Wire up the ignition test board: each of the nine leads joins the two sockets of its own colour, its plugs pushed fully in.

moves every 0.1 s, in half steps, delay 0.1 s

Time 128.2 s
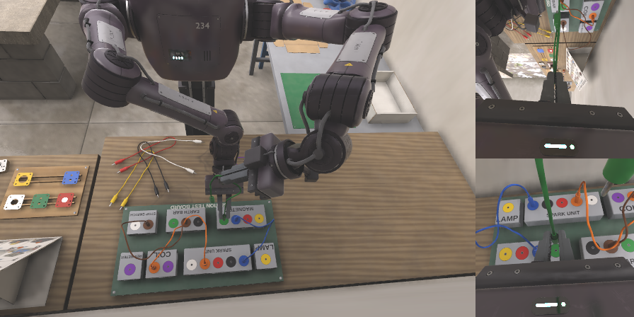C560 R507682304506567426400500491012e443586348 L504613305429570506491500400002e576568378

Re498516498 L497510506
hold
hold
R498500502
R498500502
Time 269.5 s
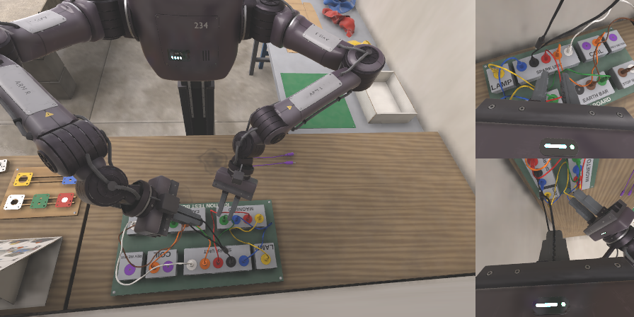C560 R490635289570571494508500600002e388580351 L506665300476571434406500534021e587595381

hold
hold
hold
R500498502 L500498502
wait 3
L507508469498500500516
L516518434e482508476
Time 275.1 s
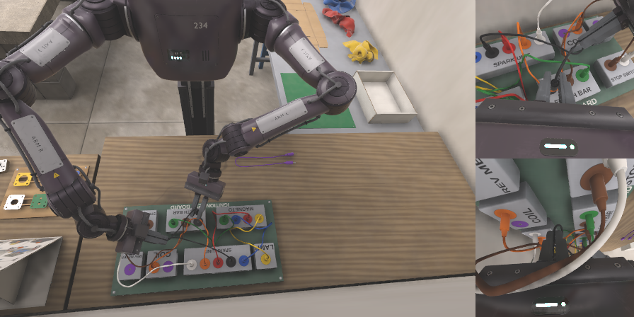C560 R463690288570571494508500600002e379604353 L484684305474565429406500534012e573606369

L514514495
L506524499
L502522502
R496494504 L498518502
R480470506 L495510507
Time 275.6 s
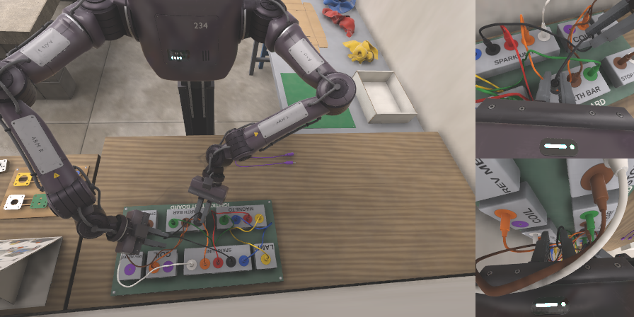C560 R463690288570571494508500600018e380604353 L486689303474565429406501534012e574608369

R466448505 L491502511
R474460505 L487498513
R490486505 L487498513
R500498502 L495500509e489496493
Le494498497
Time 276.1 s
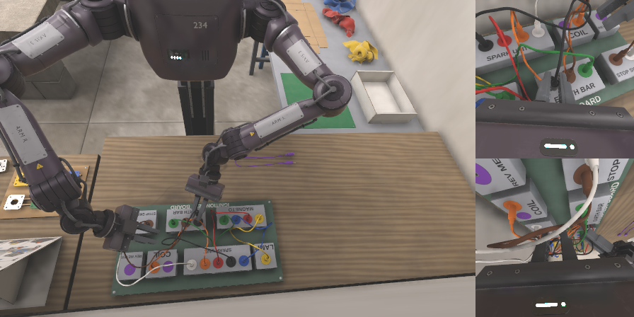C560 R458682288571571494508500600018e375600356 L483690306474565429406501534012e572609368

L508498495
L513496493
L512496495
hold
L500506500
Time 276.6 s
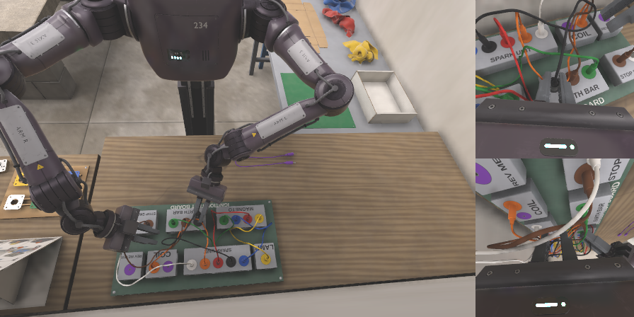C560 R458682288570571494508500600018e375600356 L485690304474565429406501534012e573608369

L498514500
L500520502
L502520502
L502514504
hold
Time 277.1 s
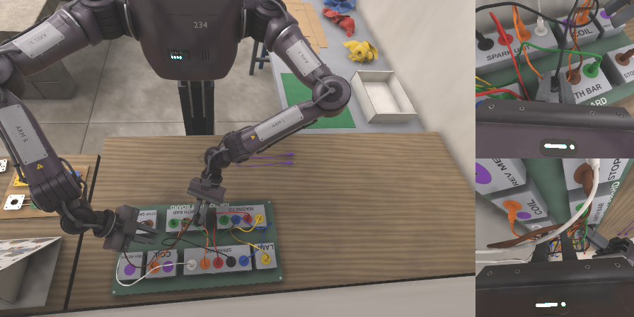C560 R458682289570571494508500600018e375600356 L485693304474564428406500534012e572609368

hold
hold
hold
L502494504
L502476502
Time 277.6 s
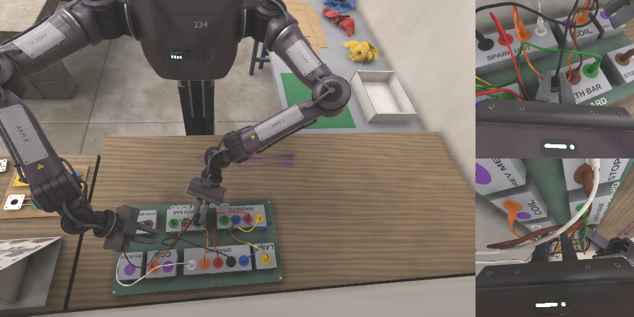C560 R458682288570571494508500600018e375600356 L485693304474564428406500534012e572610368

L506472497
L508482499
L506470499
L504454500
hold
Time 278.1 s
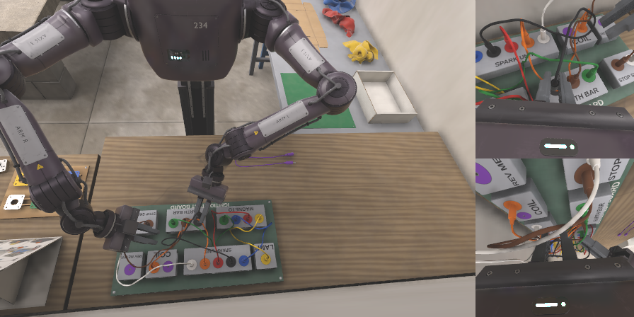C560 R458682288570571494508500600018e375600356 L486686303474565428406500534012e574607369

L500498502
hold
hold
hold
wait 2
L502500502
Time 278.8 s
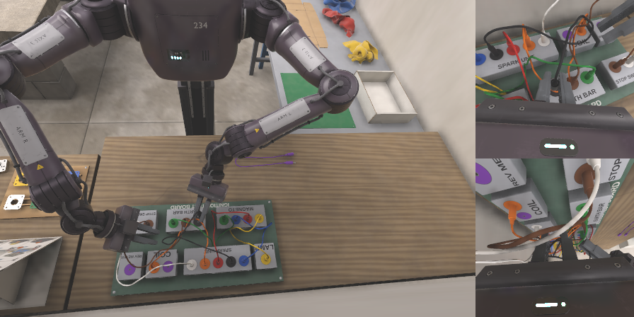C560 R458682288570571494508500600018e375600356 L486684303474565429406500534012e575606370

hold
hold
L502498502
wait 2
L500512502
L498524500
L498524500e487506491
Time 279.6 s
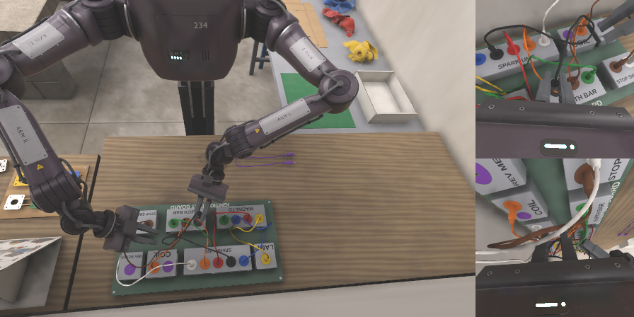C560 R458682288570571494508500600018e375600356 L486685303474565429406501534012e575606370

L500518502
L497510506
L491504511
L487500513
L487498513
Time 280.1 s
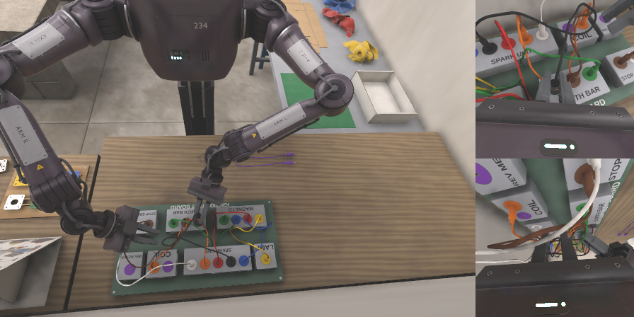C560 R458682288570571494508500600018e375600356 L485690304474565429406501534012e572608368

L493498509
L500498504
L510498497
L515496492
L511496493
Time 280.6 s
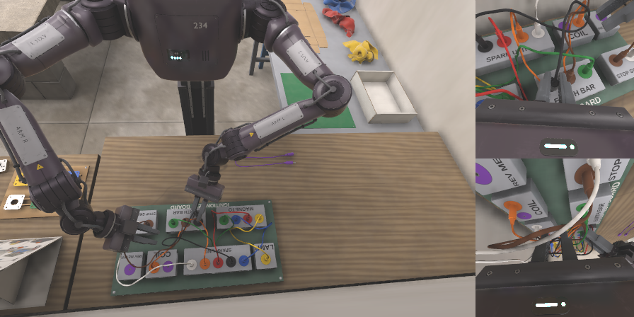C560 R458682288571571494508500600018e375600356 L484690305474565429406501534012e572608368

L504500500
L500506500
L498514500
L498520502
L500520504
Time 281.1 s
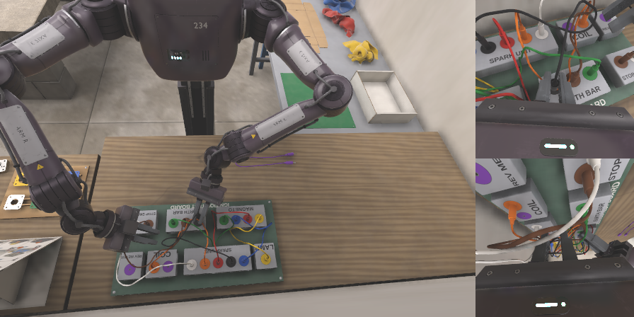C560 R458682288570571494508500600018e375600356 L485691303474565429406501534012e572609368

L504512502
L504512502
hold
hold
R496472502496498500500 L502520502
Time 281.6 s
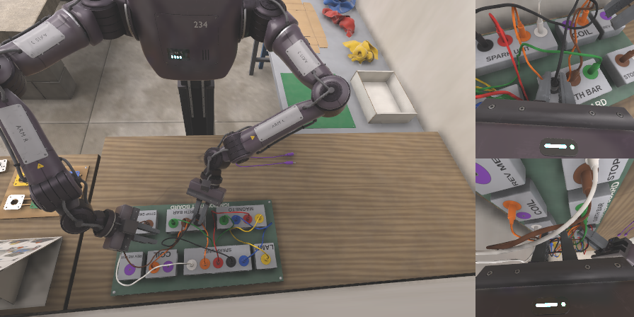C560 R458682288570571494508500600018e375600356 L485693303474564428406500534012e571610368

R488442505488494503500 L502528502
R483432508469484511500e476454522 L502538504
R481436510449472517500e471448529 L502546502
R479444510442466522500e469454533 L502548502
R477454510444464524500e469460535 L504546502
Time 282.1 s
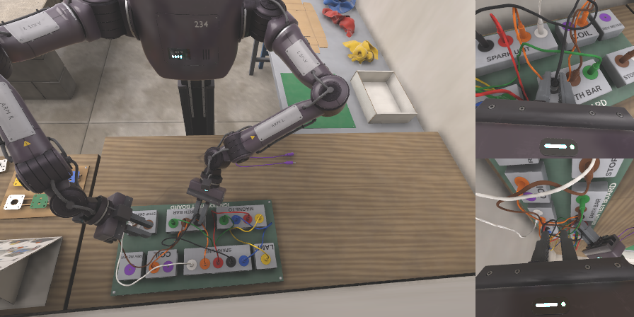C560 R455669291566573486495523597018e369591361 L485693303474562426406500534012e571610368

R477464514444464528500 L504534504
R478466516445464532500 L502522504
R476470522449464533500 L502518504
R475474529449462535500e470494539
R473480533452462539500e472502537
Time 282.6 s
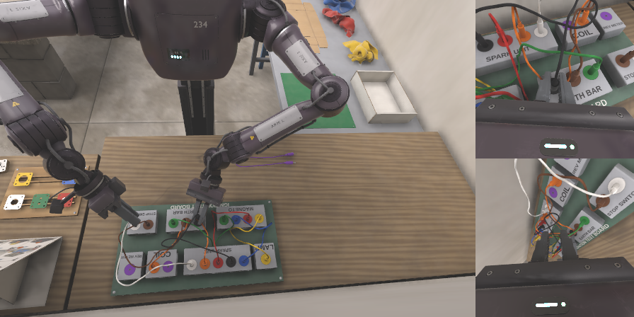C560 R448658295554577466454561565018e360583371 L485693303474564428406500534012e571610368

R473484533454462541500e475504535
R473492533456462543500e477514532
R471498533456464547500
R469504535459464548500
R472508539463464550500
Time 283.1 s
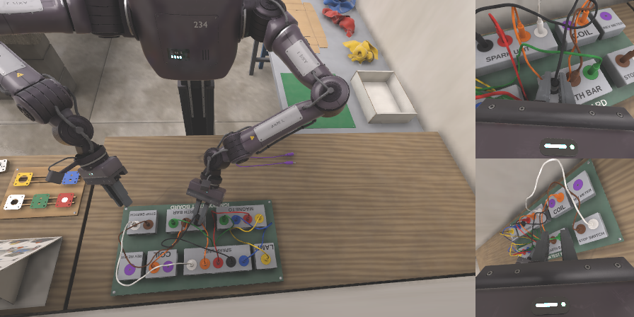C560 R440655304539576448416552513018e353585382 L485693303474564428406500534012e571610368

R468514543465464554500e483526528
R466518546467466552500
R468522543476474541500
R474520537485484530500
R486514521494492517500
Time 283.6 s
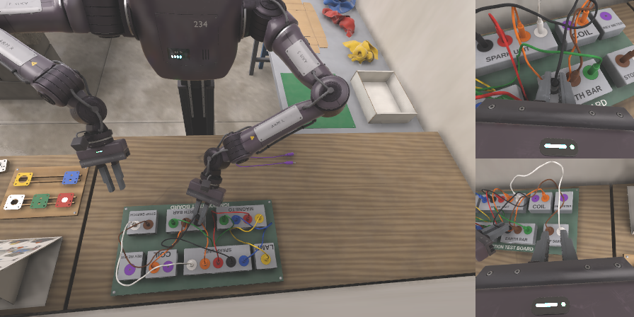C560 R431659316523571434404507474018e347592393 L485693303474564428406500534012e571610368

R497506508
R502500500500500500500
R502500500
hold
hold
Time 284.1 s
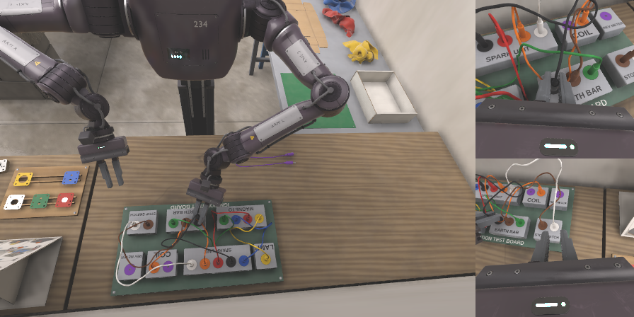C560 R429661319520571432404499471018e346594395 L485693303474564428406500534012e571610368

L502524504
L502532504
L504544504
L504554504
L504558504
L505554506
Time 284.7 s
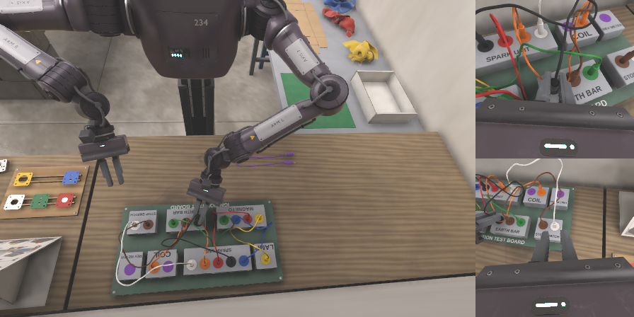C560 R429660319521571432404500471018e346594395 L485693303474562426406500534012e571611368

L505538508
L505522508
R502498498 L505518508
hold
hold
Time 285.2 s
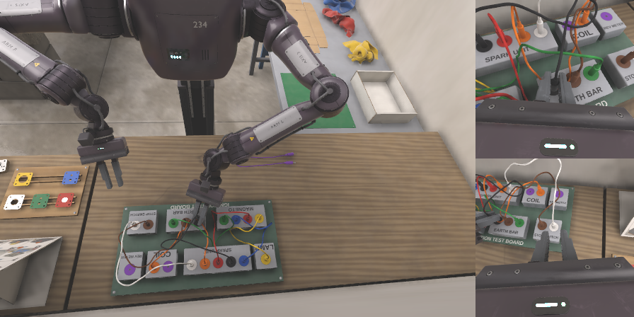C560 R429661318521571433404500471018e346594395 L484693303474564428406500534012e571610368

hold
L505496508
L505476508
L502466504
L502476504
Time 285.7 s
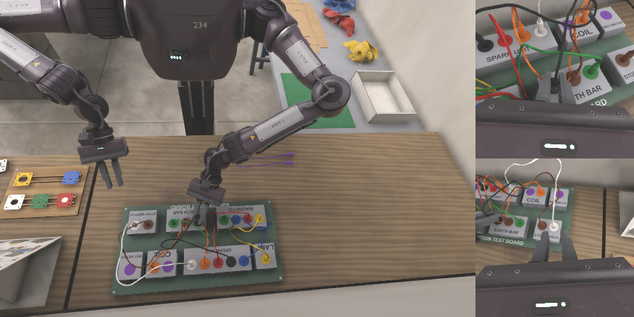C560 R429661318521571433404500471018e346594396 L485691303474565429406500534012e572609368

L500492504
L500504500
L497508490e487500491
L496506484e485498489
L507502489
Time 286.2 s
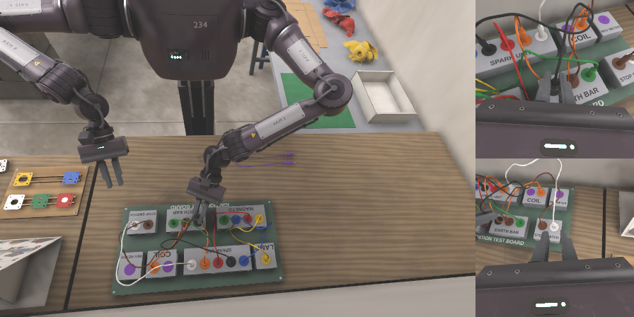C560 R429661318521571432404500471018e346594396 L484690302474565429406501534012e572608368

L516500502
L519498514
L516498519
L506500521
L496500522
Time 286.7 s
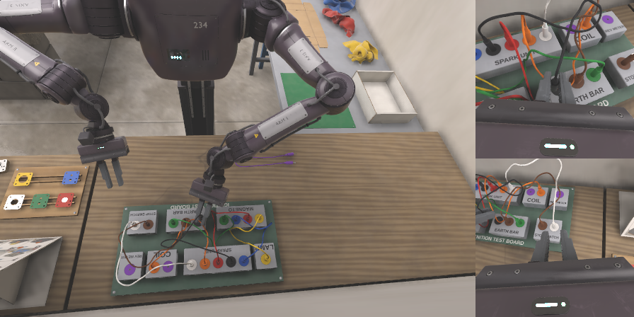C560 R429661318521571432404500471018e346594396 L487690303474565428406500534012e574607369

L488500517
L483500512
L480500502
L483498494
L488498485
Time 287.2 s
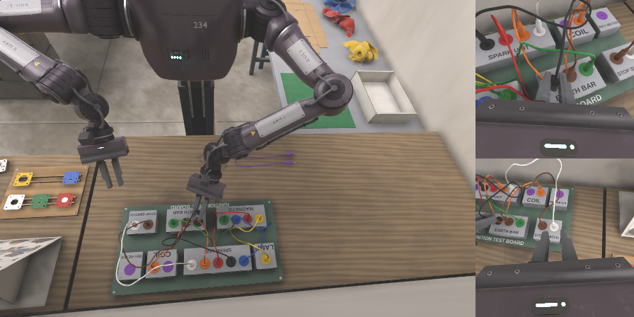C560 R429661318521571432404500471018e346594396 L484690306474565429406501534012e572609368

L498498480
L506498483
L513498489
L514496503
L512494517
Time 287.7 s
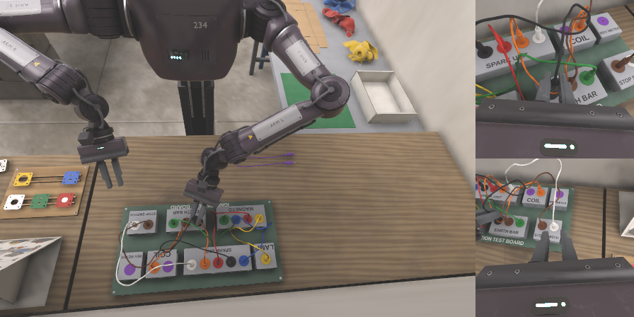C560 R429661318521571432404500471018e346594396 L483690301474565429406500534012e571609367

L508496517
hold
L502506502
L502514500
L500520502
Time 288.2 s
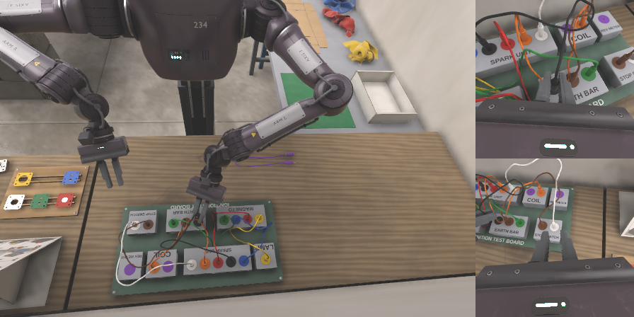C560 R429661318521571432404500471018e346594396 L485690303474565429406501534012e572609368

L500522504
L502514504
hold
hold
hold
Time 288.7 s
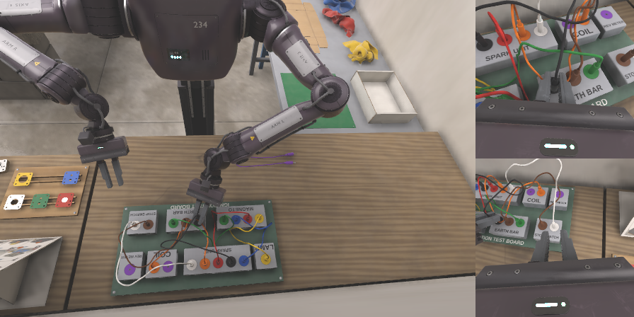C560 R429661318521571432404500471018e346594396 L485693303474565428406500534012e571610368

L502510504
L502516504
L502524504
L502532504
L502534504
L502532502
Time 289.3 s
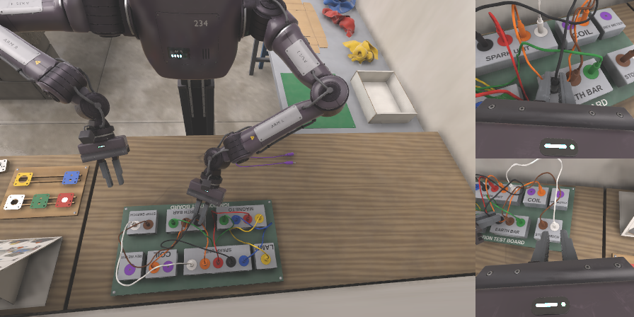C560 R429660319521571432404500471018e346594395 L485693303474563427406500534012e571611368

L502520502
L502508504
L502506504
hold
hold
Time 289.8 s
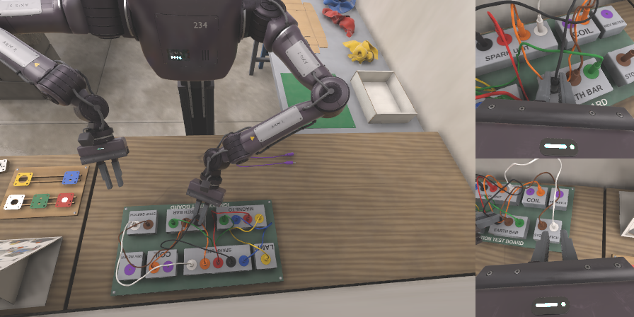C560 R429661318521571433404500471018e346594395 L485693303474565428406500534012e572611368

hold
L502500504
L502494504
hold
L502494502
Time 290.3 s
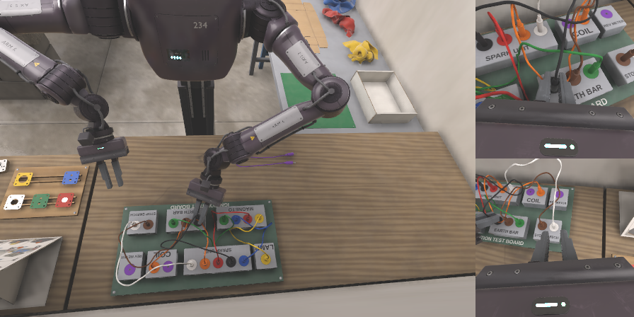C560 R429661318521571433404500471018e346594396 L485693303474565429406500534012e572610368

hold
hold
hold
L500484502e500490498
L502470502e504484500
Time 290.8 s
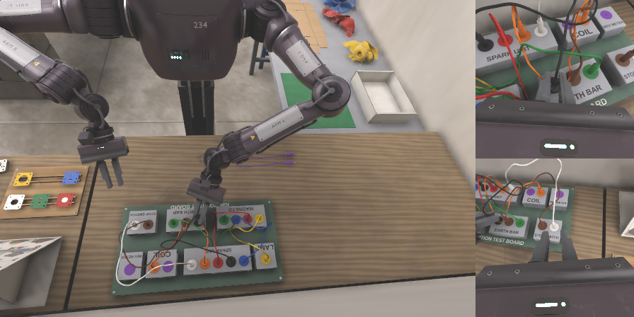C560 R429661318521571432404500471018e346594396 L485692303474565429406501534012e572610368

L506476497
L508488497
L508474497
L504456502
L502472502
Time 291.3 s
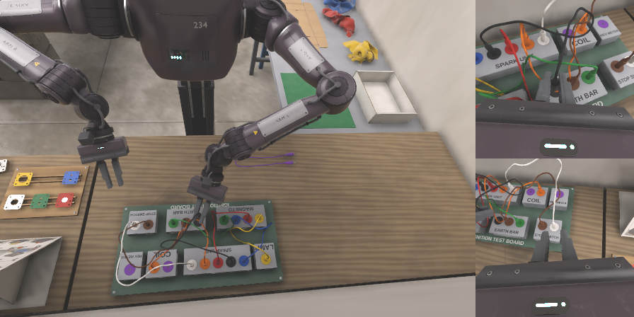C560 R429661318521571432404500471018e346594396 L486685302474565428406501534012e574607369

L500498502
L500506502
hold
hold
hold
L496512496496500502500
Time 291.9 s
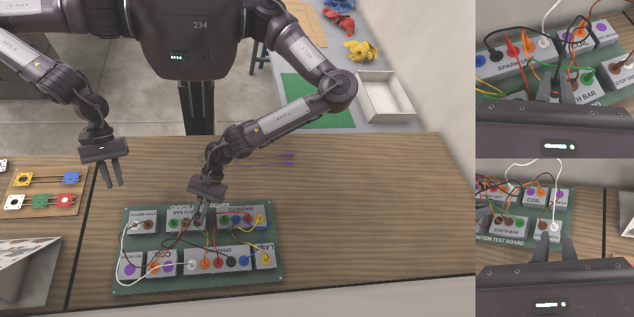C560 R429661318521571432404500471018e346594396 L486684302474565429406501534012e574606369

L489526491492500505500
L487532491490500505500
L491530493492500503500
L496522496
L500516502498500502500
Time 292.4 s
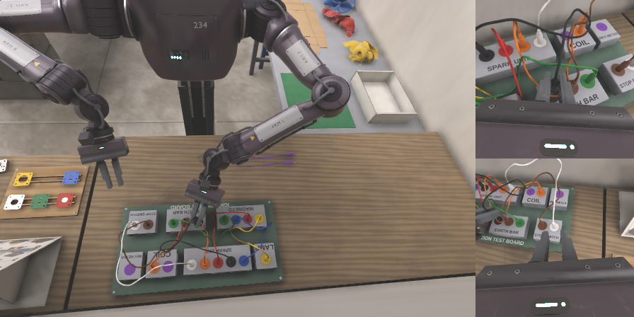C560 R429661318521571432404500471018e346594396 L483690300473560425406500534012e571610368

L502510504
L505506506
L507500511
L512498517
L514498517
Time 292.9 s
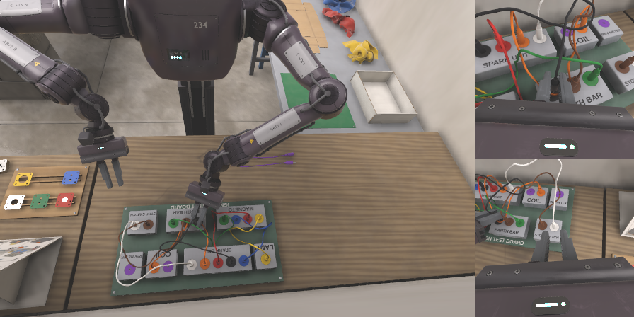C560 R429661318521571432404500471018e346594396 L484693301472560425406499534012e571611368

L514500517
L509500511
hold
L498498496
L493496493
